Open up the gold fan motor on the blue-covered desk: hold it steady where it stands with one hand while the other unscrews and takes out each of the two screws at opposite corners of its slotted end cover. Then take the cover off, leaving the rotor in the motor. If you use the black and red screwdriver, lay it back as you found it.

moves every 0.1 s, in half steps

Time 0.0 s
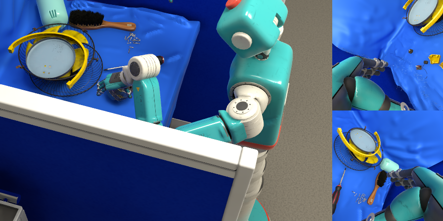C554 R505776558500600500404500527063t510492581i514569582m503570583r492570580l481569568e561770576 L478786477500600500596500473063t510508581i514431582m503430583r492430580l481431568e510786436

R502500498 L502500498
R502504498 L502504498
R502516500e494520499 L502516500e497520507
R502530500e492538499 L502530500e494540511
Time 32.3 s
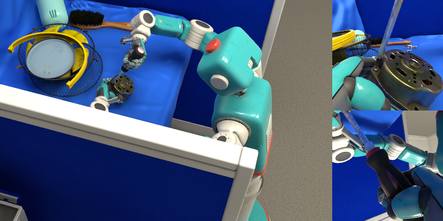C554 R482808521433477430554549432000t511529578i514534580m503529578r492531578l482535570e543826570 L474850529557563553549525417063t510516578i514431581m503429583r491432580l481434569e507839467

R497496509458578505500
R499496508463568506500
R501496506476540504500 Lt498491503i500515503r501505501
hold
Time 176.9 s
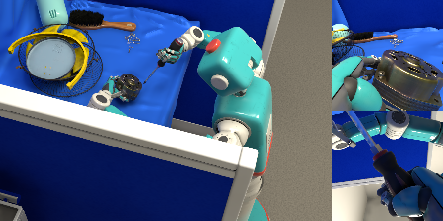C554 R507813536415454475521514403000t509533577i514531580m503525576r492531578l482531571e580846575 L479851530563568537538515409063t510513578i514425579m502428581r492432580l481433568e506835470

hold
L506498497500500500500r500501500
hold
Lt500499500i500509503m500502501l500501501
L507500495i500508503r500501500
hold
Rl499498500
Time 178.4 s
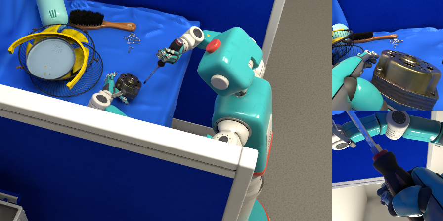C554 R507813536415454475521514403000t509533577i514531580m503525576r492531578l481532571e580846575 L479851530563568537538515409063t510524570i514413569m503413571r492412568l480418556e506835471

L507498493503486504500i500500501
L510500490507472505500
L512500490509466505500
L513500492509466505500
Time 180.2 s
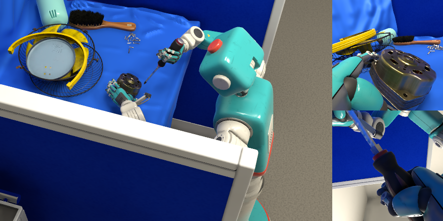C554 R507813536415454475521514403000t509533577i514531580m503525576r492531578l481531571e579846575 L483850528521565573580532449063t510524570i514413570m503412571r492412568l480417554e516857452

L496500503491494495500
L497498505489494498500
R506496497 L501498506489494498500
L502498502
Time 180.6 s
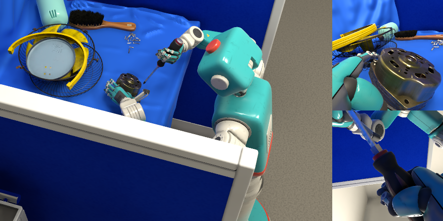C554 R507813536415455475521514403000t509533577i514531580m503525576r492531578l481531571e579846575 L482851529520569570583526450063t510524570i514413570m503412571r492412568l480417554e515855454

hold
hold
Lt500498502i500506504m500505504r500505504l501504505
Lt500496504
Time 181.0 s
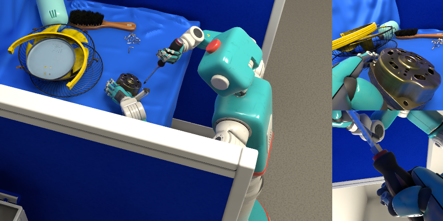C554 R507813536415454475521514403000t509533577i514531580m503525576r492531578l481531571e579846575 L482851529520570569583525451063t510524570i514414571m503413572r492413569l480418555e515855455

Li500506504r500505504l501504505
Li500505503m500505503r500505504l501504504
Lt500502498i500504503m500505504r500505504l501504504
Li500504503r500506504l501504504
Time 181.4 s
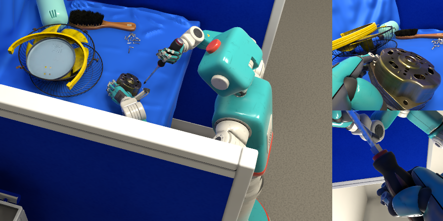C554 R507813536415454475521514403000t509533577i514531580m503525576r492531578l481531571e579846575 L482851529520570569583525451063t510521574i514420576m503419576r492419574l481423561e515855454

Li500503502m500504503r500506504l500504503
Li500505503m500505503r500506503l500504503
Li500505503m500505503r500506503l500508505
Li500499500m500505503r500506502l500504503
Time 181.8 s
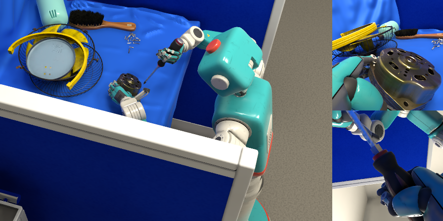C554 R507813536415454475521514403000t509533577i514531580m503525576r492531578l481531571e579846575 L481851529520569569583525451063t510524571i514425579m503425580r492426579l481428565e515855454

Lm500505503r500505501l500504503
Lm500506502r500505501
Lt500496502i500505502m500502500r500499500
Lt500493504i500508503m500503499r500503501
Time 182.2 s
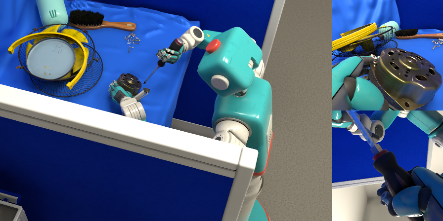C554 R507813536415454475521514403000t509533577i514531580m503525576r492531578l481531571e579846575 L481851529520569569583525451063t510524571i514424579m503428582r492430580l481433569e515855455

Lm500503500
Lt500495503i500503501m500505500r500502501
Lt500496503m500505501r500504501
Lr500502501
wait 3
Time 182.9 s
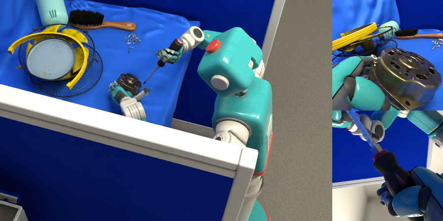C554 R507813536415454475521514403000t509533577i514531580m503525576r492531578l481531571e579846575 L481850529520570569583525451063t510522572i514426579m503428581r492429580l481433569e515855454

Lt500497502r501503501
hold
hold
Li499503501m500506501r500503501
Li499503502l500501500
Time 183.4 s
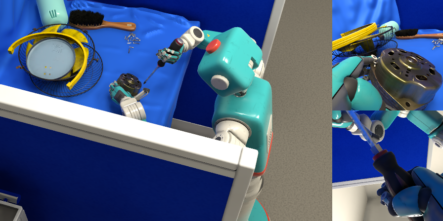C554 R507813536415454475521514403000t509533577i514531580m503525576r492531578l481531571e579846575 L481850529520570569583525451063t510521573i514427580m503428582r492430580l481433569e515855454

Lt499499500
L502500500498504500500
L502500500498508498500m500505501
L500500500500514498500r500502500
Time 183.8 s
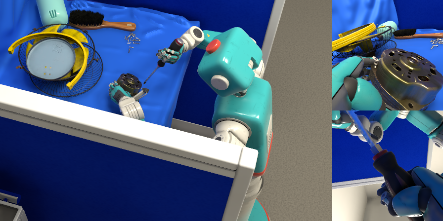C554 R507813536415455475521514403000t509533577i514531580m503525576r492531578l481531571e580846575 L481850529523570568581525447063t509521572i513427581m503429582r492431581l481434569e514854455

L498500500500518500500t501495504i500505502m500502501r500501500
L500500500500514500500i500505501
L502500500502508500500t501496503m500502501
Lt500495503i500507503m500505501l500502501
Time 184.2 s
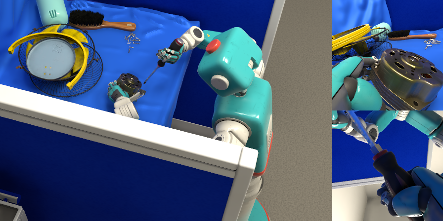C554 R507813536415454475521514403000t509533577i514531580m503525576r492531578l481531571e580846575 L480850529528569566577525441063t510517576i513429581m502430583r492432581l481434569e513852455

Lt500493503i500508503m500506501
Lt500493503
Lt500492503i500510503m500507500l500501501
Lt502492503i500511503r500501500
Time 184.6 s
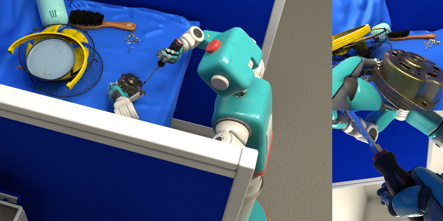C554 R507813536415454475521514403000t509533577i514531580m503525576r492531578l481531571e580846575 L480850529528569566577525441063t509511579i513433583m502434583r492432581l481436570e513852455

Lt502490503i500509502m500505500l500502501
Lt501489503i500509502m500505500
Lt500490503m500504500r500501500
Lt500497501i500504501m500502500l500499500
Lt500502499i500499500m500499500r500499500l500498499
Lt500505498i500497499m500497500r500496499l500497498
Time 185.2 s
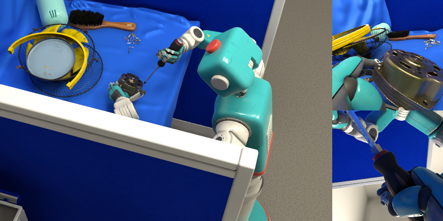C554 R507813536415454475521514403000t509533577i514531580m503525576r492531578l481531571e580846575 L480850529528569566577525441063t509510579i513432583m502435583r492433581l481436570e513853455

Lt500506497i500496498m500495500r500494498l500496498
Lt501509494i500480487m500482491r500483490l498483488
Ri499484489 Lt502510491i500483489m500480488l498481485
Lt501507494i500488491
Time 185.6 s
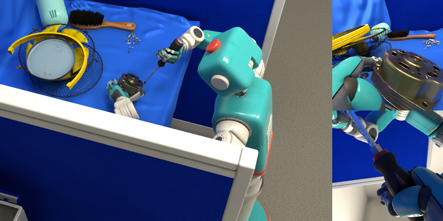C554 R507813536415454475521514403000t509533577i514531580m503525576r492531578l481531571e580846575 L481851529528569566577525441063t510520573i513418576m502419576r492418574l480423561e513853455

Lt500504497i501494494r500494495
Lt500502499l500498497
hold
Li500499499r500499499
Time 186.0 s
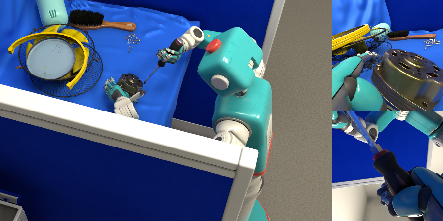C554 R507813536415454475521514403000t509533577i514531580m503525576r492531578l481531571e580846575 L481851529528569566577525441063t510524570i514413570m502412571r492412569l480418556e513853455

hold
R502498502500498500500 L506494497496500503500
R501498504500498498500 L508490499490502504500
R499498508500496498500 L508486501487504506500
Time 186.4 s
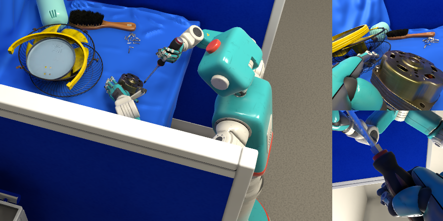C554 R507813537415455474522514403000t509533577i514531580m503525576r492531578l481531571e579846575 L481850529528573562576523439063t510524570i514413570m502412571r492412568l480418556e512852455

R499498508498494498500 L511482502485506507500
R500496510497494496500 L513480502483506507500
R500496512497494496500 L513480502481506509500
R498496514497492496500 L511480504479506510500
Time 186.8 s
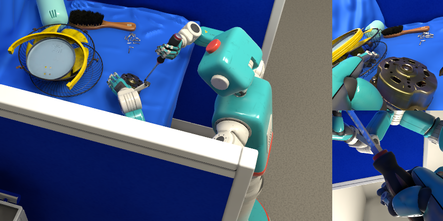C554 R506812540415456471527511404000t509533577i514531580m503525576r492531578l481531571e578846575 L483846530525582551572520433063t510524570i514413570m502412571r492412568l480418556e509847457

R497498517497492494500 L511480506475506510500
R497498517499492494500 L512484508475506510500
R497496517499492496500 L510486510476508512500
R497494517497492496500 L510490510476508512500
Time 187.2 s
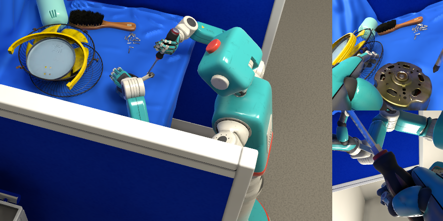C554 R505812544416459466533509406000t509533577i514531580m503525576r492531578l481531571e576845575 L485843532521592534567512426063t510524570i514413570m502412571r492412568l480418556e506840462

R499496516497490496500 L510494509475506510500
R498496514497492496500 L507500507477506510500
R498496513497492494500 L505504507479506510500
R498498511497492496500 L507506505481506509500
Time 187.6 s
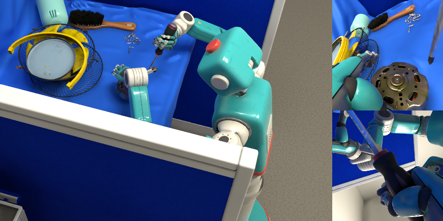C554 R504812547417461461540506408000t509533577i514531580m503525576r492531578l481531571e574844576 L486844534515597517563504422063t510524570i514413570m502412571r492412568l480418556e505835467

R500498510499494496500 L507508503483506509500
R499496508499496496500 L504508501485504507500
R499496506500496498500 L504508501489504504500
R501498504 L504504499492502503500
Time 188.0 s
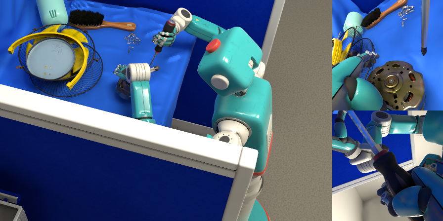C554 R503811549417462459543504410000t509533577i514531580m503525576r492531578l481531571e572843576 L486846534511599507560499420063t510524570i514413570m502412571r492412568l480418556e505833470

L502502498
hold
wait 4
L500498498
hold
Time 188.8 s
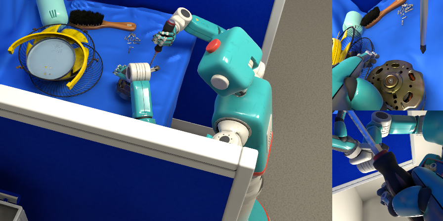C554 R503812550417462459543504410000t509533577i514531580m503525576r492531578l481531571e571843576 L486846534511599506560498420063t510524570i514413570m502412571r492412568l480418556e505832470

hold
hold
Lt500497504i500505504m501505504r500505504l501504505
Lt500496504
Li500505504m500505504r500505504l501504505
